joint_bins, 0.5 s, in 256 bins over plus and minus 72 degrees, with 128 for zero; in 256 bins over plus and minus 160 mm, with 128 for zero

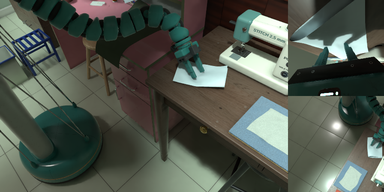R joints 15 13 14 15 -17 -28 52, 555 -674 782, -8 -66 -75, 98 7 -17, 51. Torso joints 678. Camera -72 -1095 1488, 40 52 -75, 72 -68 -9

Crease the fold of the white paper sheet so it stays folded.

140 122 129 135 151 132 93 4 128
